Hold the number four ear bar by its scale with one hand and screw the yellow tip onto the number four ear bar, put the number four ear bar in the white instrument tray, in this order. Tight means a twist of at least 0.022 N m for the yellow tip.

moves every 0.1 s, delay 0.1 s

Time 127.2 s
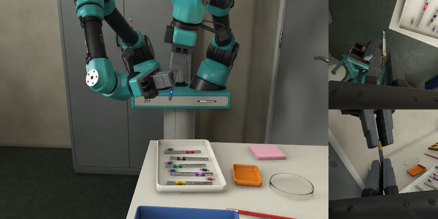C517 R507538447584478450454521414006 L509530444483594530515533407012

L500500500509453485500
L500500500508452484500
L500500500508452484500
L500500500508453485500
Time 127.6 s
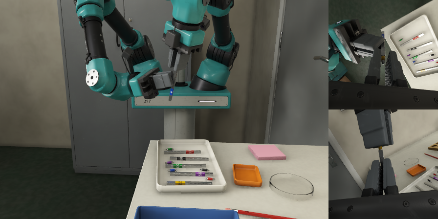C517 R507538447584478450454521414006 L509529444484594530579531446012

L500500500508452485500
L500500500508452485500
L500500500509451485500
L500500500509452485500
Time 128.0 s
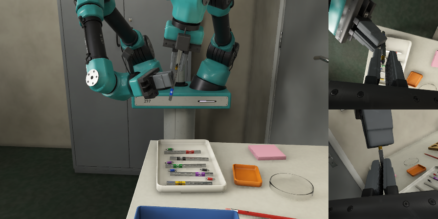C517 R507538447584478450454521414006 L509530444484594531598511517012

L500500500508453485500
L500500500508452485500
L500500500507455486500
L500500500504473492500
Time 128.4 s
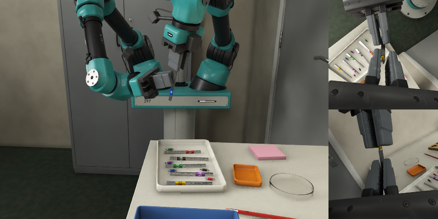C517 R507538447584478450454521414006 L510530444484594530564486576012

L500500500502490497500
hold
L500500500500500500488
hold
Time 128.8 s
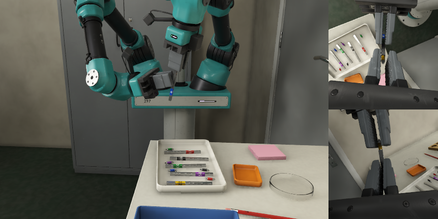C517 R507538447584478450454521414006 L509530444484594531556483581012

hold
hold
L500500500500503501500
L500500500497520506500
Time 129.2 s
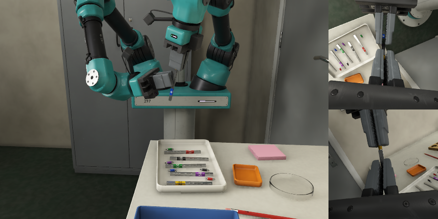C517 R507538447584478450454521414006 L509529444484594531558484580005

L500500500493537512500
L500500500492545514500
L500500500492545514500
L500500500492547515500
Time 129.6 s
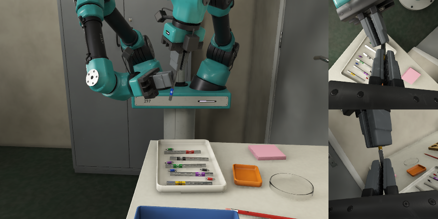C517 R507538447584478450454521414006 L509529444484594530594506532005

L500500500492547515500
L500500500492546514500
L500500500492545514500
L500500500492546515500
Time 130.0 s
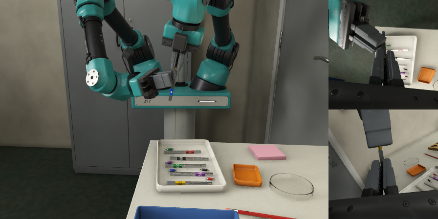C517 R507538447584478450454521414006 L509529444484594530589527463005

L500500500492547515500
L500500500492546515500
L500500500492546514500
L500500500493540512500
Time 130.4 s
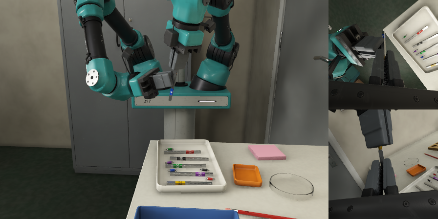C517 R507538447584479449453521414006 L509529444484594531537535414005

L500500500494536511500
L500500500494533511500
L500500500494532511500
L500500500494533510500
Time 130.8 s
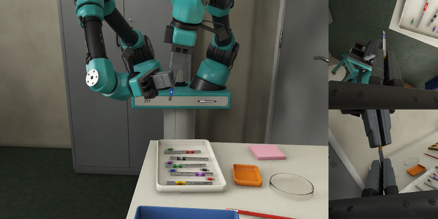C517 R507538447584478450453521414006 L509529444483594530483528405005

L500500500495530509500
L500500500497519506500
hold
hold
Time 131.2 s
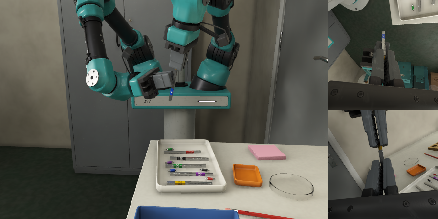C517 R507538447584479450454521414006 L509529444484594531454520414005

hold
L500500500498511504500
L500500500496522507500
L500500500495526508500
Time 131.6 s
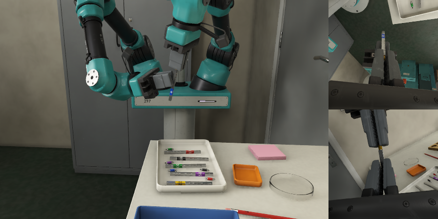C517 R507538447584478450453521414006 L510529444484594530440515421005

L500500500495526508500
L500500500496526508500
L500500500496525508511
L500500500496521507500
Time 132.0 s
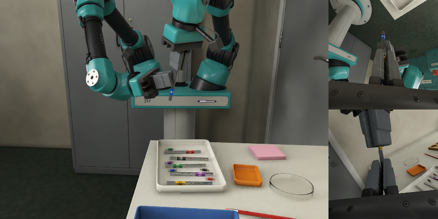C517 R507538447584479450453521414006 L509530444484594531413502450005

L500500500497515505500
L500501500498510503500
L500500500499507502500
hold
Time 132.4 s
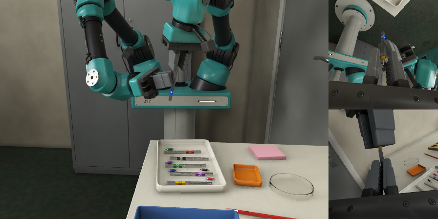C517 R507538447584478450454521414006 L510529444484594530406495466016

L500500500500501501500
hold
L500500500500500500500
L500500500500500499503
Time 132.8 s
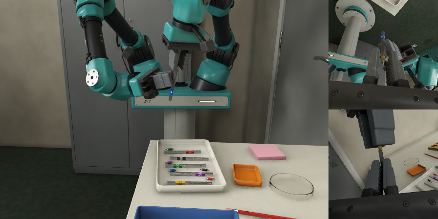C517 R507538447584478450454521414006 L509529444483594530406494467016

L500497499
L501493498500500500500
L505488497
R500501500500499501500 L510483496
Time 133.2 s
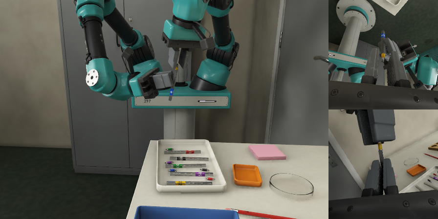C517 R507538447584478450454521414006 L510527443484594530406495467019

R502504500501495503500 L520479496
R505508499502490506500 L531478496
R509513499504482512500 L539478497
R510519498506476519500 L541480499
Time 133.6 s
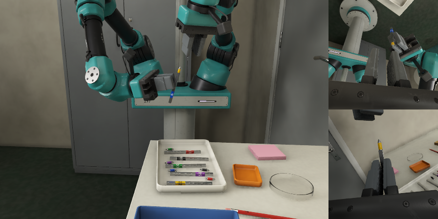C517 R509541446592488463466520408006 L523517442484594530406494467019

R510524496506474525500 L534485500
R510526495505475529500 L521490500
R510528495503478532500 L511495500
R510528494500482534500
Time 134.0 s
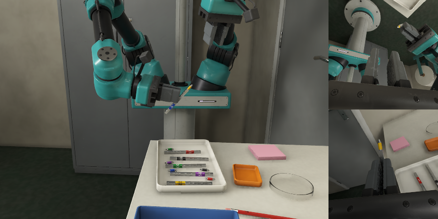C517 R513552445596529500494519402006 L533512442484594530406494467019

R508528492496486536500
R508529492493489537500
R507529492490492534500
R507529491488494530500
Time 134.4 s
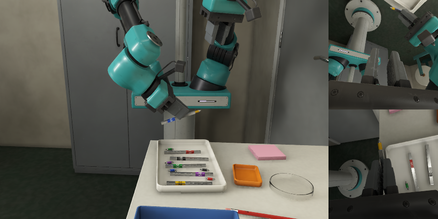C517 R517565441567573510504510401006 L533512442484594530406494467019

R505528493489497521500
R504527496493499512500
R502522499497500505500
R501516501
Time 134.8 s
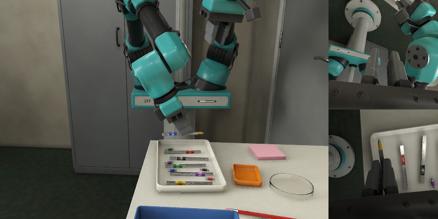C517 R518576439550587503506500400006 L533512442484594530406494467019

R499508501
hold
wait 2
R500500500
R500502500
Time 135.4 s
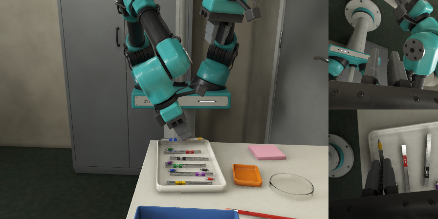C517 R518578439550587503506500400006 L533512442484594530406494467019

R500504500
R500505500
R500505500
R500505500
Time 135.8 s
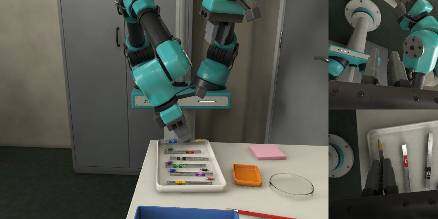C517 R518580439550587503506500400006 L533512442484594530406494467019

R500505500
R500505500
R500505500
R500504500
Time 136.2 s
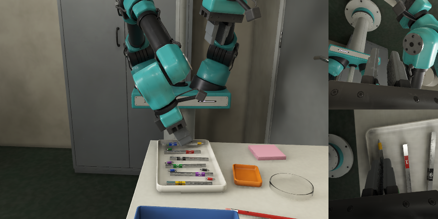C517 R518582439550587503506500400006 L533512442484594530406494467019

R500504500
R500503500
R500503500
R500500500
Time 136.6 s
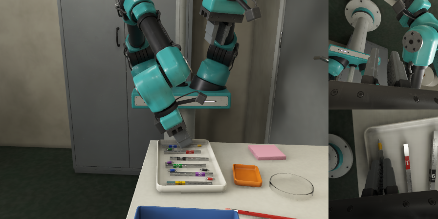C517 R518584439550587503506500400006 L533512442484594530406494467019

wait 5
R500500500500500500510
R500500500500500500507
hold
hold
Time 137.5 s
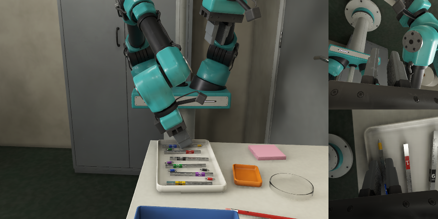C517 R518584439550587503506500400013 L533512442484594530406494467019

R500499500
R500496500
R500491500
R500481500
R500472500
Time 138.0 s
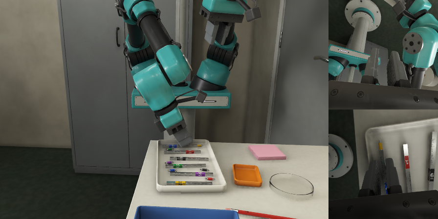C517 R518581439550587503506500400013 L533512442484594530406494467019

R497465505
R491461511500500500532
R484462519
R480464526
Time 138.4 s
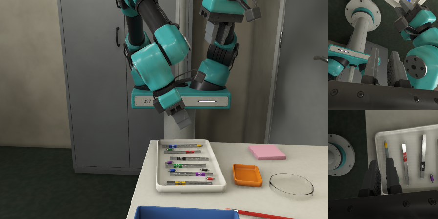C517 R515565443550587503506500400021 L533512442484594531406494467019

R482471524
R486480517
R492489509
hold
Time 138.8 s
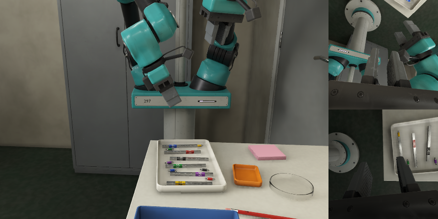C517 R508554452550587503506500400045 L533512442484594531406494467019

hold
hold
hold
hold
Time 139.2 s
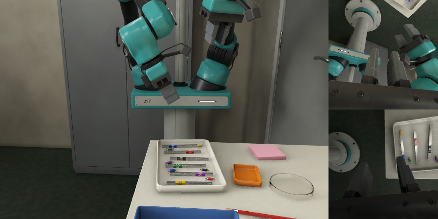C517 R508554452550587503506500400045 L533512442484594530406494467019

hold
hold
hold
hold
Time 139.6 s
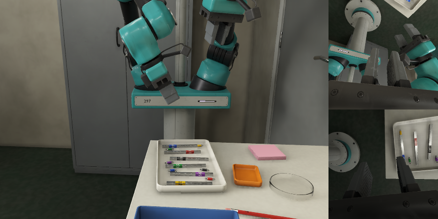C517 R508554452550587503506500400045 L533512442484594530406494467019

done
